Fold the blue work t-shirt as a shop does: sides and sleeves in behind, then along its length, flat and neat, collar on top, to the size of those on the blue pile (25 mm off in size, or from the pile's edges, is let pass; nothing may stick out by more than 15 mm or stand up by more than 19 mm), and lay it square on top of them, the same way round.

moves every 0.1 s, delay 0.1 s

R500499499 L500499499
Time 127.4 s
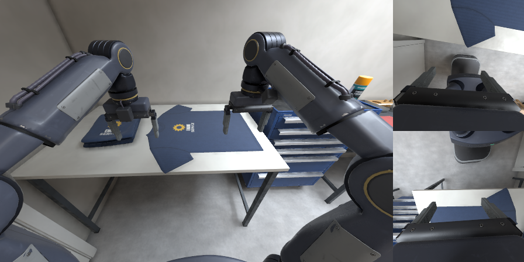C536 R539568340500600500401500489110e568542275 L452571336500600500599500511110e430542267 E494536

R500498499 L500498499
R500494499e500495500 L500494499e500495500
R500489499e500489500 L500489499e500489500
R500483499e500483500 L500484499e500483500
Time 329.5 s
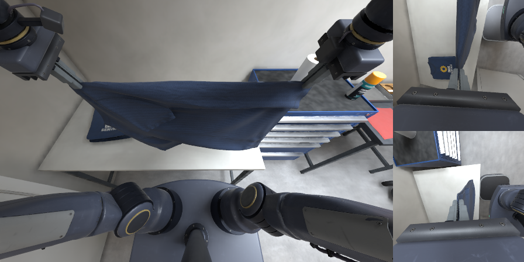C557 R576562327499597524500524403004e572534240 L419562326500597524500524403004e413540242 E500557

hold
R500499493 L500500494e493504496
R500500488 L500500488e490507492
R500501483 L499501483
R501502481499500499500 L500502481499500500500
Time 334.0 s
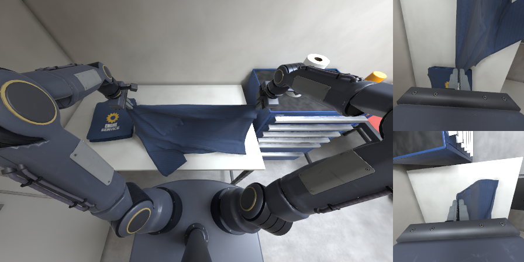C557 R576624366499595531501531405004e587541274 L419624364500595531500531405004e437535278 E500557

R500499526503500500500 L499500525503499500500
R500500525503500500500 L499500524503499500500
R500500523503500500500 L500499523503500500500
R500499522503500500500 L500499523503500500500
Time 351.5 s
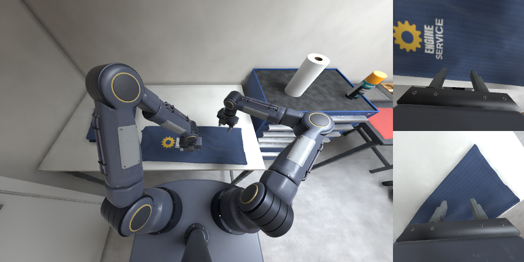C557 R541671362500600499573500431056e604601318 L493677329500600509600500497059e455551310 E500557

R465503502500488500500e476508519 L499502499
R465504503500488500500e476511518
R464504503500487501500 L500502499
R465505502500487500500 L500503499
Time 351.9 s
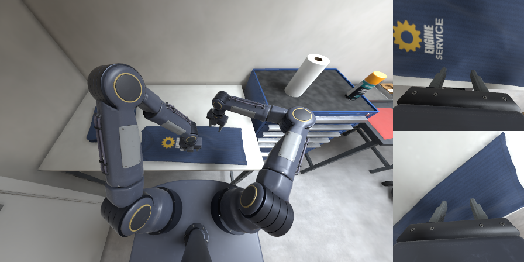C557 R527673364500600499583499444056e594604326 L493678329500600509600500497059e456552310 E500557

R466506501500486500500 L499503499
R468507501500485500500 L499503499
R470507501500485501500e476511511 L500504499
R472508500500485501500e476511510 L500504499
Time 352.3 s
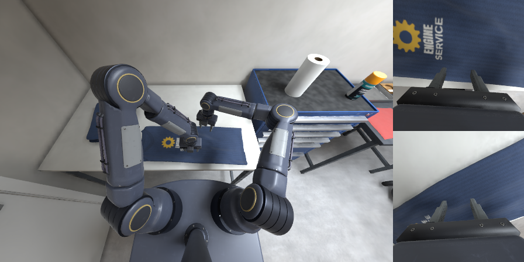C557 R513675365500600499593499462056e583606332 L493679329500600509600500497059e457552311 E500557

R475508500500485500500e478509508 L500504499
R477508500500485500500e479508507 L500505499
R480510499500488500500e484510505 L500506499
R484511499500491501500 L500507499
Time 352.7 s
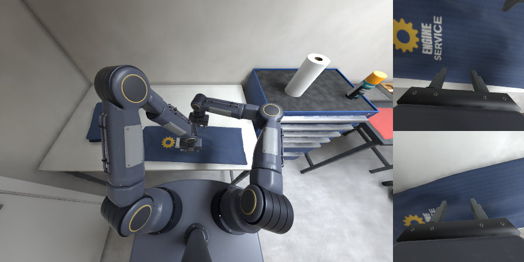C557 R502679365500600498599499483056e574610335 L493681329500600509600500497059e458553311 E500557

R486514498501494500500 L500510499
R487515498501496500500 L499512499
R489516498500497500500 L499513499
R492515499500497500500 L500513499
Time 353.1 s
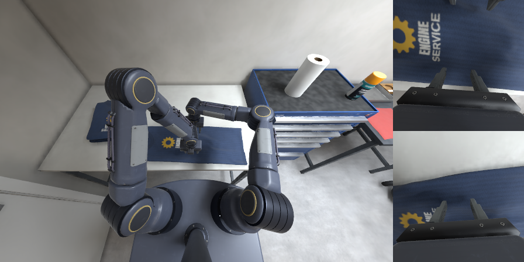C557 R496685365500600498600500493056e568614337 L493686329500600509600500497059e462556313 E500557

R496513499500498500500 L501512499
R498510499500498500500 L500510499
R499508499 L500507499
R499507499 L499506499
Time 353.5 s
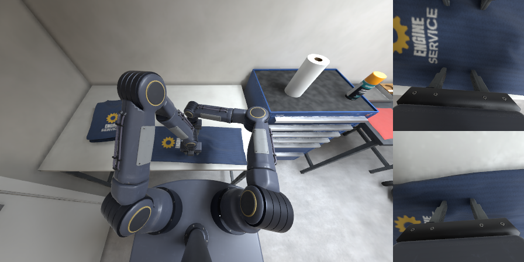C557 R494691365500600498600500497056e565617337 L493691329500600509600500497059e467559315 E500557

R500505499 L500505499
R500504499 L500505499500500500497
R500503499e502507499 L500504499500500500496
R500503499e502507499 L500504499500500500509
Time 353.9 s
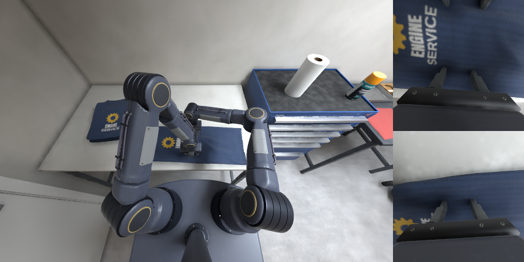C557 R494693365500600498600500497056e565618337 L493693329500600509600500497058e469561316 E500557

R500503499e502504499
R500503499500500500500
L499503499500500500500
hold
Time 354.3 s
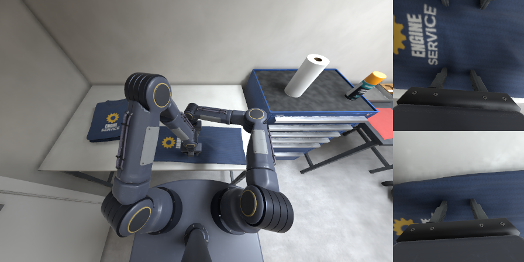C557 R494694365500600498600500497056e565619338 L493694330500600509600500497057e469561316 E500557

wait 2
R500503499500500500496 L499503499500500500495
hold
R500502499500500500496 L499502499
hold
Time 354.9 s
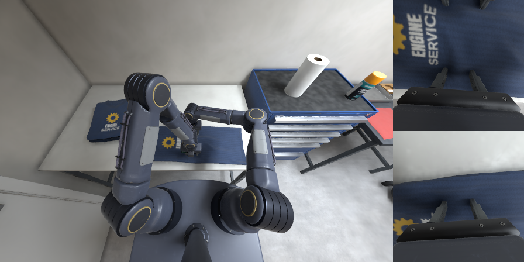C557 R494694365500600498600500497053e565619338 L493694330501600509600500497053e469561317 E500557

R501502499500500500497
hold
R500502499500500500496 L499502499500500500493
hold
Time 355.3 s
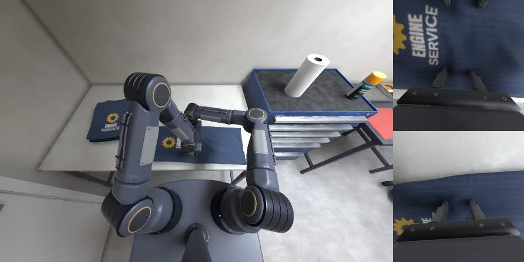C557 R494694365500600499600500497047e565619338 L493694330501600509600500497047e469561316 E500557

R500503498
hold
R501502499500500500493 L499502499500500500494
hold
hold
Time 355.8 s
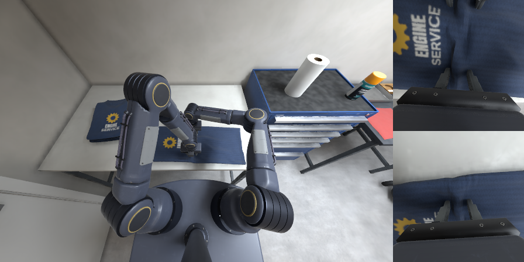C557 R494694365500600499600500497040e565619338 L493694330501600509600500497040e469561316 E500557

hold
R500503498500501500494 L499502499500500501493
hold
hold
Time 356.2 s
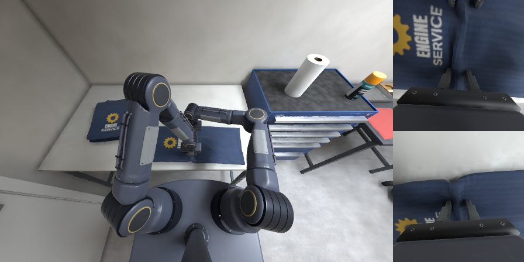C557 R494694365500600499600500497034e565619338 L493694330500600509600500497034e469561316 E500557

hold
R500502499499500500493 L499502498500500500494
hold
hold
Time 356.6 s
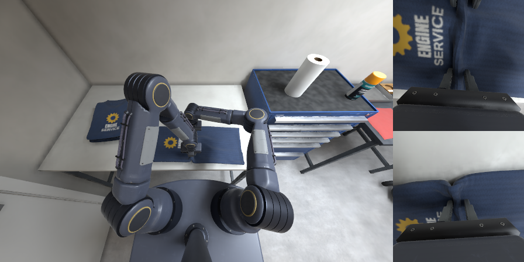C557 R494694365500600498600500497028e565619337 L493694330500600509600500497028e469561316 E500557

hold
R501503499500500500494 L499503499500500500493
hold
hold
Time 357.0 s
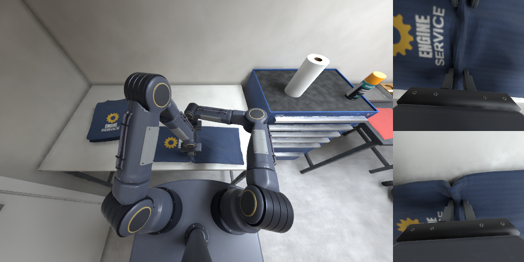C557 R494694365499600498600501497023e565619338 L493694330501600509600500497022e469561316 E500557

hold
R500503498500500499492 L499502499500500500492
hold
hold
hold
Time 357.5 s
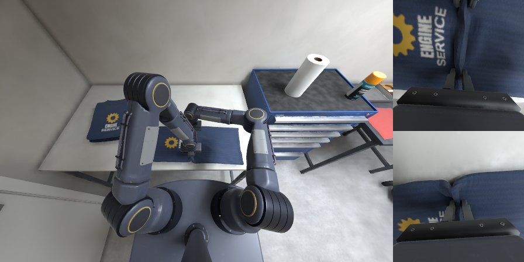C557 R494694365500600499600500497016e565619338 L493694330501600509600500497015e469561316 E500557

R501503499500500500492 L499502499500500501492
R501503499500500500492 L499502499500500501492
L500503498500500500500
hold
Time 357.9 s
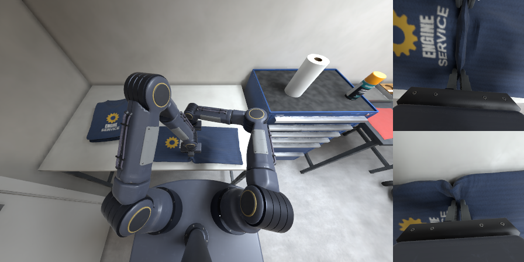C557 R494693365500600499600500497009e565619338 L493694330500600509600500497007e469561316 E500557

hold
hold
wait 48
R500498498499500500500 L499498498
R500493498499500501500 L498493498500500501500
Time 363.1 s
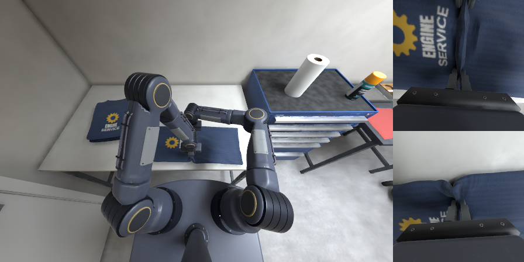C557 R494693365500600499600500497009e565619338 L493693330500600509600500497007e470561316 E500557

R499489499 L498488499501500502500
R498485499500500502500 L498485499
R496482499499500502500 L497483499501500502500
R496480499499500502500e502495500 L496481499501500502500
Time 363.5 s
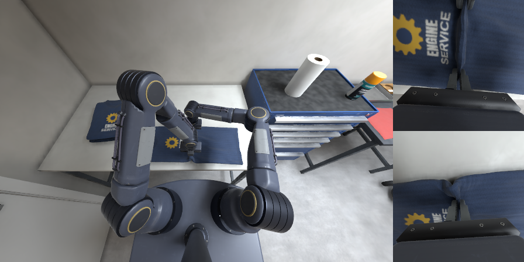C557 R493689364498600498600502497008e566617337 L492689329498600510600502497007e467558314 E500557

R495479499499500502500 L495480499501500502500
R495478499500500503500 L494478498501500503500
R492477500500500503500 L492477499501500503500
R491476499500500503500 L491476499501500503500
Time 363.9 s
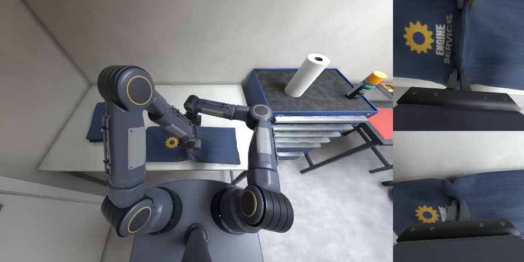C557 R491680365494600497600506497008e567613337 L490679329495599511600506497007e462552309 E500557

R489475499500500503500 L489476499501500503500
R487473499500500503500e496493500 L487474499501500504500
R485472499500500504500 L486473499501500504500
R484472499501500504500 L484472499501500504500
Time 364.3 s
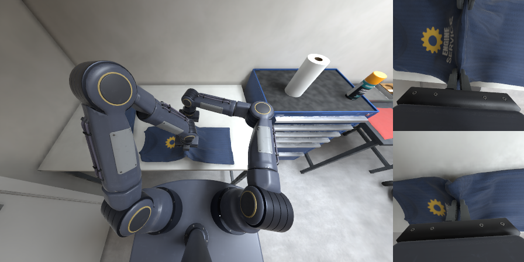C557 R486669364490599496599510497007e565609337 L485669329490599513599510497007e455546303 E500557

R483471499501500504500 L482471499501500504500
R482471499500500504500 L482471499501500504500
R481470499500500504500e486491501 L482470499502500504500
R481469499500500504500 L481469499502500504500
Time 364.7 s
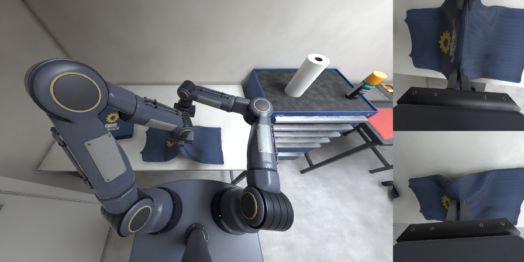C557 R479657365484599497599516497007e562604337 L478657329485598514599516497007e446540294 E500557

R481469499500500504500 L481469499501500505500
R482469499500500504500 L482469499501500505500
R482468499500500504500 L482468499501500504500
R482469499500500504500e485492499 L483469499501500504500
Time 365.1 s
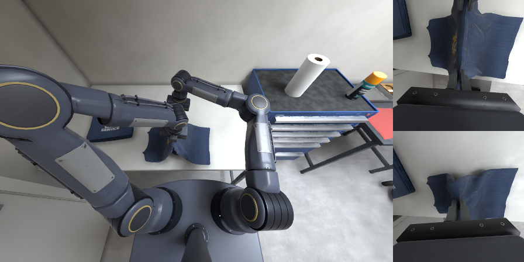C557 R471645365478598497598521497007e556599337 L470644329479596516598522497007e438536283 E500557

R482469499500500504500 L483470499501500504500
R483470499500500504500 L483470499501501504500
R483469498500500504500 L482469499501500504500
R483470498500500504500 L483470499500500504500
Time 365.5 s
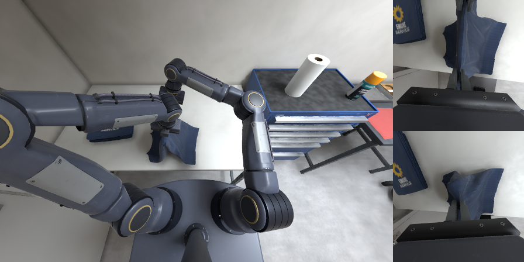C557 R464632364473596496596527497007e550594336 L463632329474595518596527497007e432534273 E500557

R483471499500499504500 L483472499500500504500
R484472499500499504500 L484472499501500504500
R485473499500500503500 L484473499501500504500
R485474499499500503500e480493495 L485474499501500504500
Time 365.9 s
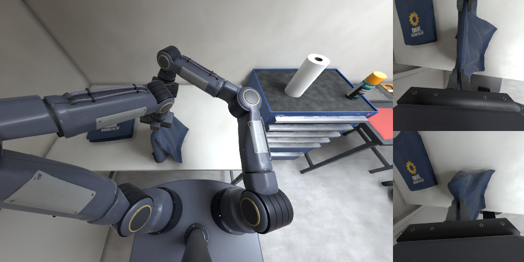C557 R457620364468595496595532498007e544589334 L456620329470593518595531497007e427534265 E500557

R485475499500500503500e480494495 L485476499
R486477499500500503500 L486477499501500503500
R487478499500500503500 L487478498501500503500
R489480499500500503500 L489479499500500503500
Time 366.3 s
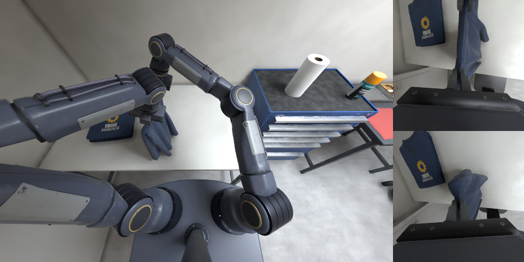C557 R451610364464593495593536497007e536585332 L450610329466592519593535497006e424535259 E500557

R489481499500500503500 L489481499500500503500
R490482499 L490483499501500503500
R491484499500500502500 L491484499501500503500
R492486498500500502500 L493486499
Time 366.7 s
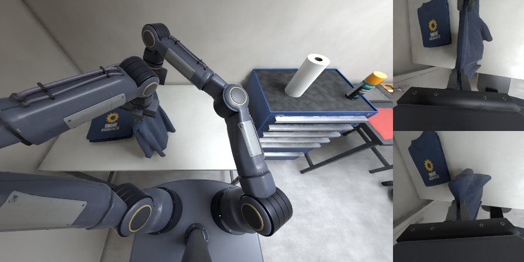C557 R446603364461592495592539497007e529582329 L445603329463591520592539497006e422535255 E500557

R494488499500500502500 L494487499500500502500
R495489498 L495490499
R498493499 L497494499
hold
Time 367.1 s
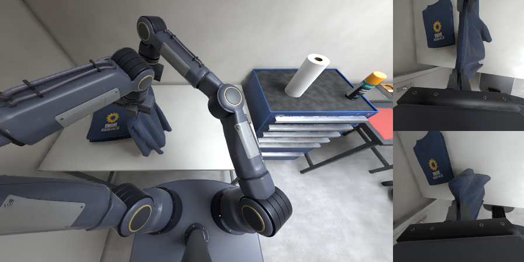C557 R443598364460591494591540497007e524579326 L442598329461590520591540497006e421535253 E500557

hold
hold
L502499498
hold
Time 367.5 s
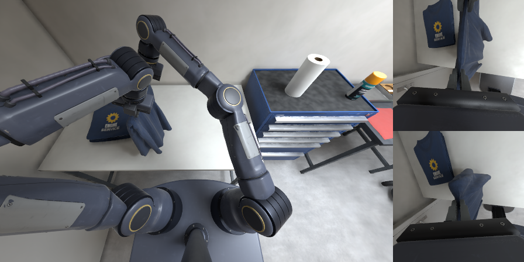C557 R443598364460591494591540497007e523579326 L442598329461590520591541497006e421535253 E500557

hold
R502498499
L501499499
hold
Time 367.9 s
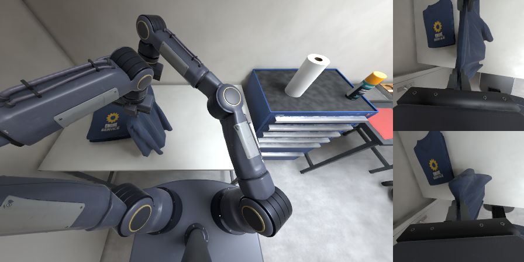C557 R443598365460591494591540497007e523579326 L442598329461590520591541497006e421535253 E500557

hold
hold
hold
hold
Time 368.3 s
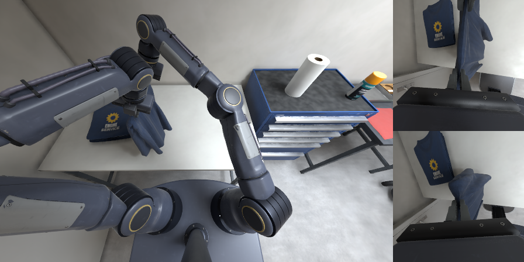C557 R443598365460591494591540497007e523579325 L442598329461590520591541497006e421535253 E500557

hold
hold
hold
hold
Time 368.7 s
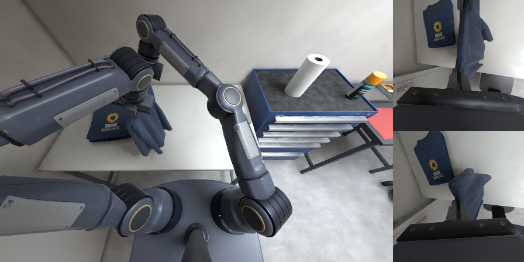C557 R443598365460591494591540497007e523579325 L442598329461590520591541497006e421535253 E500557

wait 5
R504499500500502501500 L502498500500502501500
R507498501500503501500 L502497502500504501500
R510497502500505501500 L503497504500505501500
R510496503500506501500 L503497504500505501500
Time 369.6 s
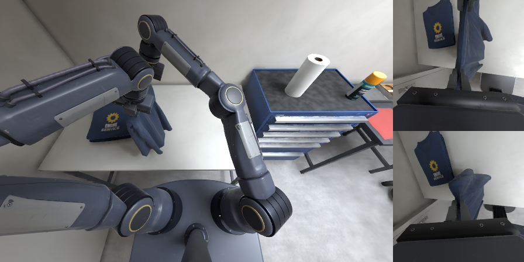C557 R444598365459591495591541495007e525579326 L442598330461590521591541495006e421535253 E500557

R511496504500506501500 L503496504500506501500
R512496504500506501500 L504496505501506501500
R514496505501507501500 L504496506501507501500
R515495505501508502500 L504495506500508502500
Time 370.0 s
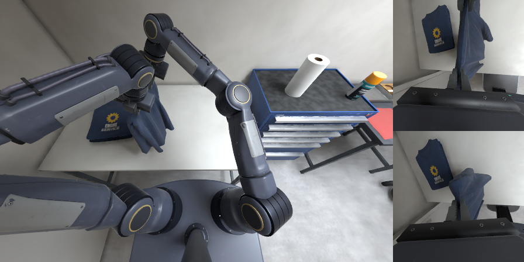C557 R448597367458591499590542488007e531578328 L443597332461589524590542488006e422535254 E500557

R515495505500509502500e518501504 L504495506500509502500
R516495505500510502500e517502505 L505495507500509502500
R516496505500510501500e518499502 L505495508500509502500
R518495505501510501500e520497501 L505495509500510502500
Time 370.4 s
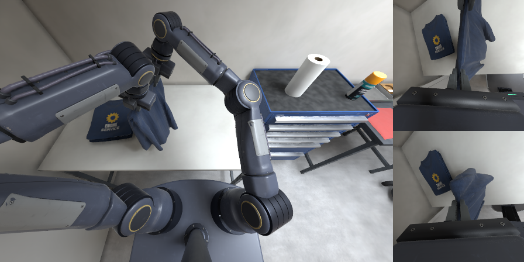C557 R454595370456590505587544476007e539578329 L444595335463588529587544477006e422535254 E500557

R518495504501511502500 L506496509500511502500
R519495503501512502500 L506496509500511502500
R519495502500512502500 L506495510500511502500
R520495501501512502500 L506495510500512502500
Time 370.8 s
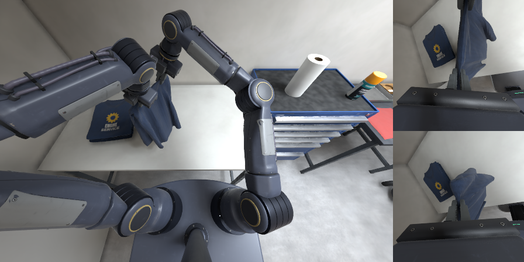C557 R461593372455588513581546463007e548577330 L446594340465587534581546464006e422535256 E500557

R520495500501512502500 L507496510501512502500
R521496500501513501500 L508496510502512502500
R520496500502513501500e521496496 L508495510502512502500
R521496500502513502500 L507495510501513502500
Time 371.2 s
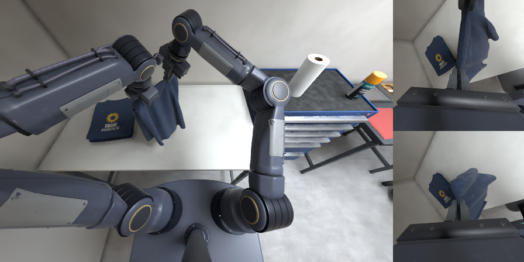C557 R469592373456587522572549450007e558574328 L449592344469586540572549451006e423535256 E500557

R521496500502513502500 L508496510501513502500
R521496500501513502500 L508496511502513502500
R520495500502513502500 L509496511502513503500
R520496500502513501500 L509497511501513503500
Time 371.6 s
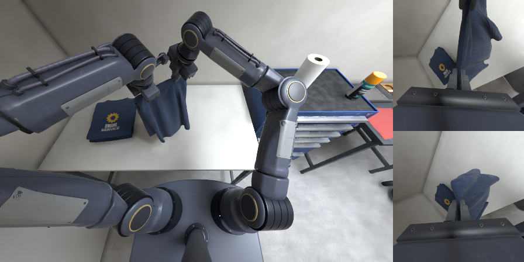C557 R478591373459585533560552439007e567572325 L452591349475585547560552439006e423535257 E500557

R519497500502514501500 L509497511501513502500
R518497500501513502500 L508497512502513502500
R517497500501513502500e511495492 L508497512502513502500
R517497500502513501500e509495493 L509497512502512502500
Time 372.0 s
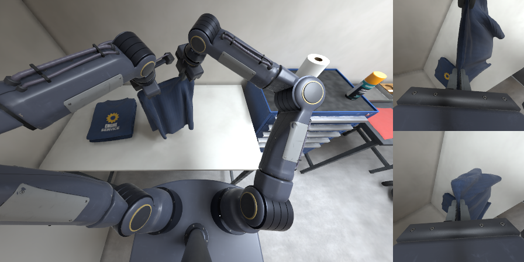C557 R485590374465583542545555430007e574568321 L455590355481583553546555430006e423535258 E500557

R515497500503513500500 L509497513502512501500
R514497499502512500500 L509498513502512501500
R514498500502512501500 L509498513502511502500
R514498501502512501500 L509498513502511502500
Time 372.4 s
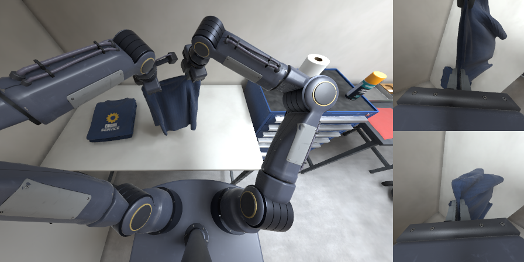C557 R492589374472582551531557424007e577565317 L459589361489581557532557425006e424535260 E500557

R512498500503511500500 L509498513502511501500
R511498500503510500500 L508498513503510501500
R510498500502510500500 L508498513503510501500
R510498500501510501500 L507498512502509501500
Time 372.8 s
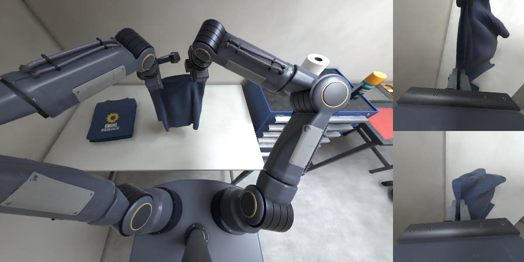C557 R497589375480579557518560423008e579561314 L462589367496579561519560422006e425535264 E500557

R509498500502509501500e500498498 L507498511502509501500
R508499500502508500500 L507498510502508501500
R507499500502508500500 L507499510502508501500
R507498500502508500500 L506499509501507501500
